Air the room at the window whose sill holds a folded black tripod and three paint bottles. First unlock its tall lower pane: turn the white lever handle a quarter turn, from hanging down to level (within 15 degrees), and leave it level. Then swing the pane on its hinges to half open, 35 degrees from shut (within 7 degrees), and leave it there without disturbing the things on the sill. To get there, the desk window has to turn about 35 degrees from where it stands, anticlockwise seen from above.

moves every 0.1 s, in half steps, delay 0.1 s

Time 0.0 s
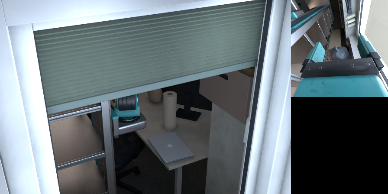C528 R477645548500600500544500410094e472635615

hold
R514506500498504500500
R536514500494508500500
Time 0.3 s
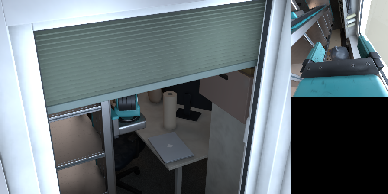C528 R478646548500600499543499410094e473635616

R564528502490514500500
R586540503488520498500
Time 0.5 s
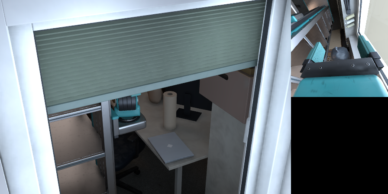C528 R484648548500600496539496408094e474634619

R600548507486524494500
R602552509486524492497
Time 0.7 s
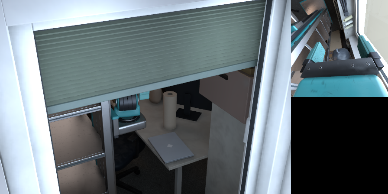C528 R494653548501600491531492405094e477632624

R586546511488520490500
R564534506492514490500
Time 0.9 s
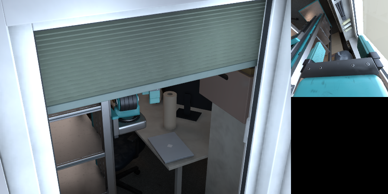C528 R503659549504599487523487404091e478631627

R550526506494510490500
R546524508494510492500
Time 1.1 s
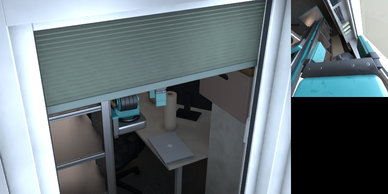C528 R509661550506599484519484403091e479630629

R550528510494510490490
R570538515494514482500
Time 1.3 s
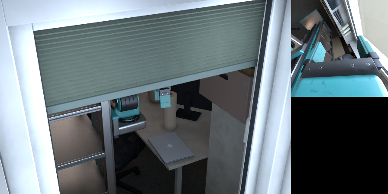C528 R514664551508598482515481403081e480630630

R590548517494518476491
R602554521494520470500
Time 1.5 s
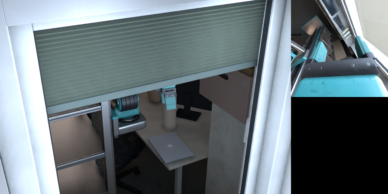C528 R523669552515597479507478403072e480629632

R604554521496520468490
R598550521498518466500
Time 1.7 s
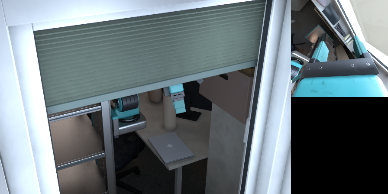C528 R533675554524594476497476403062e482629633

R596546521500518464496
R594544521500518462500
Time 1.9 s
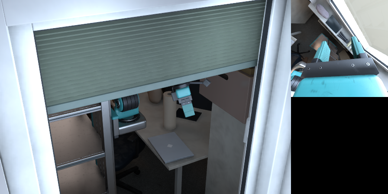C528 R543680557534590474488477404058e483629634

R592542521500516464500
R588540521502516464500
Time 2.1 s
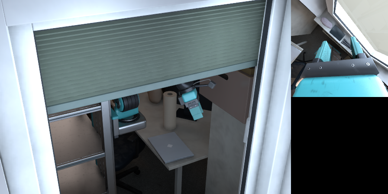C528 R553684559543585471479479405058e485630634

R586538521502516462500
R584536519502514462500
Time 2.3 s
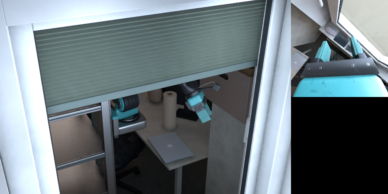C528 R562688561552579469471483406058e487630633

R584534519504514462500
R582534519504514464500
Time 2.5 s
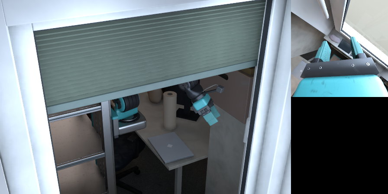C528 R571692563561572468464488407058e490631632

R576532519504514464500
R564528518502510470500
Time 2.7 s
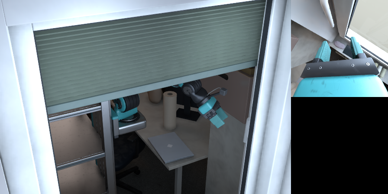C528 R579695565568565465459495409058e493632631

R546520512502508478500
R524510506500504488500
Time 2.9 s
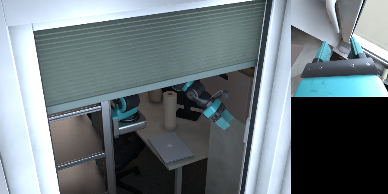C528 R584697566572559464456499410058e496633630

hold
R498500498500500498500
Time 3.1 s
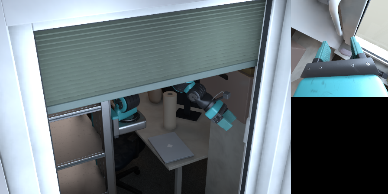C528 R585698566573558463455500411058e496634630

hold
hold
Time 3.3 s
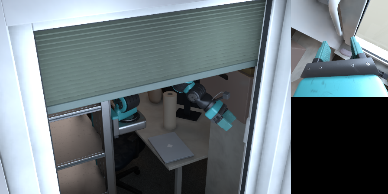C528 R585698566573557463455500411058e496634630

R530508486496500490500
R558516474490500482500
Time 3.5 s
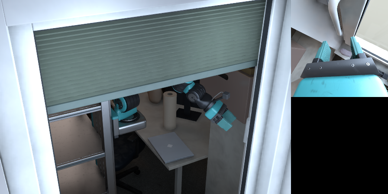C528 R587698565575555462455500411058e497634628

R574526467490500480500
R568522469490500482500
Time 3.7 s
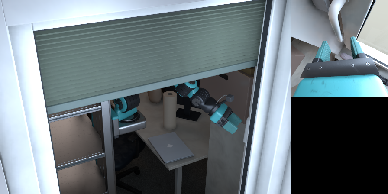C528 R594701562578548461455500411058e503638624

R556522472494500488500
R542518480496500494500
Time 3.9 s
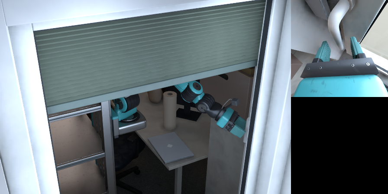C528 R601703559580544460455500411058e508642621

R522508490
R508504496
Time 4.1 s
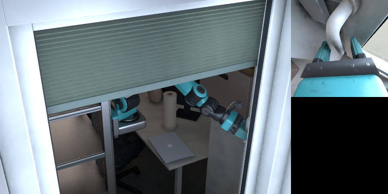C528 R604705557581543459455500411058e510644619

hold
R500500500500500500460
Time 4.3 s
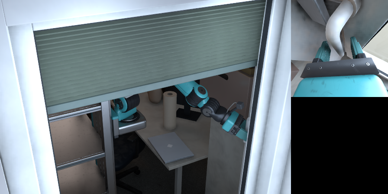C528 R604704557581542459455500411058e510644619

R500500500500500500460
R500498500500500500460
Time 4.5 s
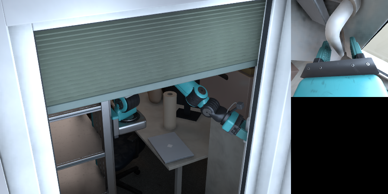C528 R604704557581542459455500411033e510644619

R500500500500500500467
hold
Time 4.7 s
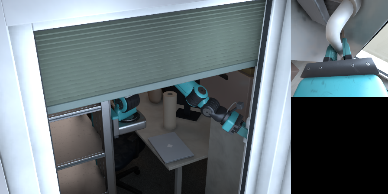C528 R604704557581542460455501411018e510644619

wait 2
R494500496494500508500
R488500494490500518500
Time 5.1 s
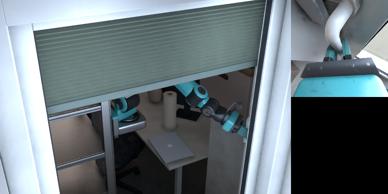C528 R604704557581542460455501411018e510644619

R480500490484500528500
R476500488480500534500
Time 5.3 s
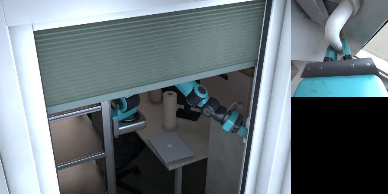C528 R603705557579546459455496411018e510644620

R474498486478500538500
R472496486478500540500
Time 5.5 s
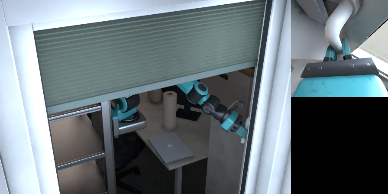C528 R601705556573552456456486411018e510643622

R474494486478500538500
R474492486478498540500
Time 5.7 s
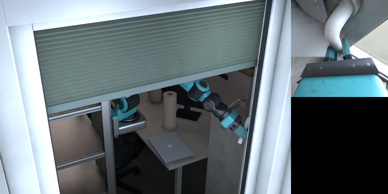C528 R598704555566558453458476412018e510642623

R474490486478498538500
R474488486478498538500
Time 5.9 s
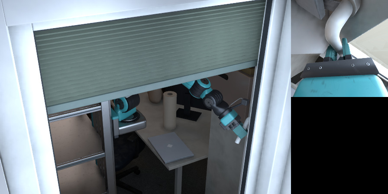C528 R596704554559563449462466414018e510642624

R476488488478500538500
R476486488478500538500
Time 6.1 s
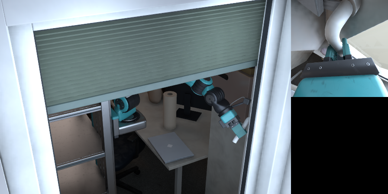C528 R594703553551566445467457416018e511642626

R476484488478498540500
R478482488478498540500
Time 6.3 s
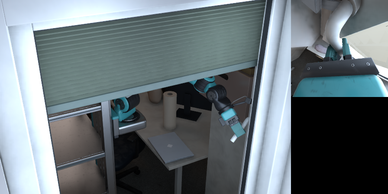C528 R592701552543569441473448419018e513642627

R478482488478498538500
R480480488478498538500
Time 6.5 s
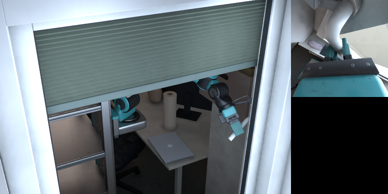C528 R590700551534570437480440423018e515643628

R482478488478498540500
R482476488478498540500
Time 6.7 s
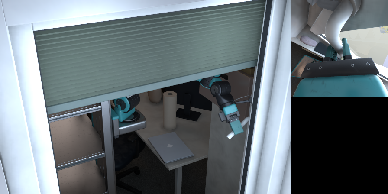C528 R588698550526570433488434426018e518645629

R484476490478498538500
R486476490478498538500
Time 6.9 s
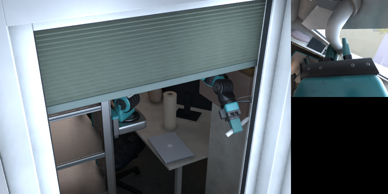C528 R587696549517568429496428430018e521647629

R486474492478498538500
R488474492478498540500
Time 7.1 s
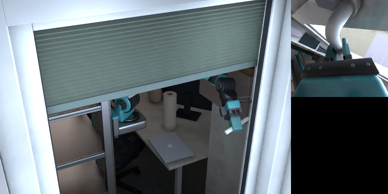C528 R586693549509565425505424435018e524649630

R490472492480498540500
R492474494480496538500
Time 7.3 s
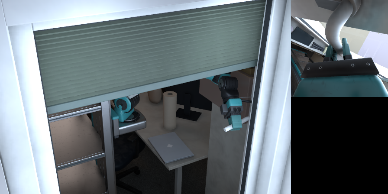C528 R585691548501561421514421440018e528653630

R494482494486498526500
hold
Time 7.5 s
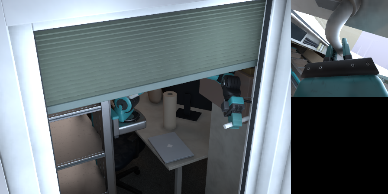C528 R584689548495557418523420444018e531656631

hold
R496496496
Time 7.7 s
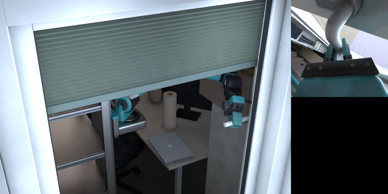C528 R584688548494556417524420445018e531656631

R494496500498496506500
R486496516498494506500
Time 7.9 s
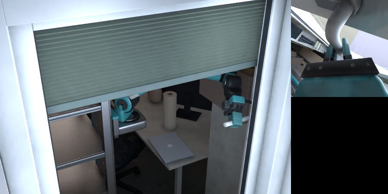C528 R584688548494556417524420445018e531656631

R472496538496490506500
R456496564496486506500
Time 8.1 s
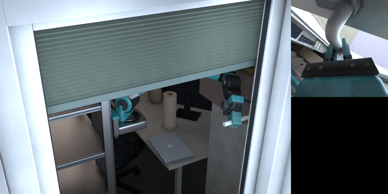C528 R582688551496555417525420446018e527651633

R443496580498484506500
R437498586498482506500
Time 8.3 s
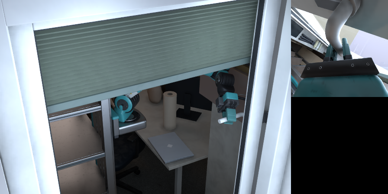C528 R577688560500555416528420447018e519643639

R433498583498482506500
R433498581500482506500
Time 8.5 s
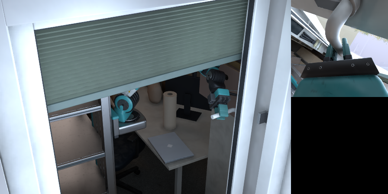C528 R571688569505555416530419449018e510636644

R429498579498484506500
R427498577498484506500
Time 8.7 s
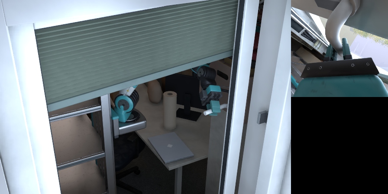C528 R564688577510555417533420451018e501631649

R425498575498484506500
R425498571498484506500
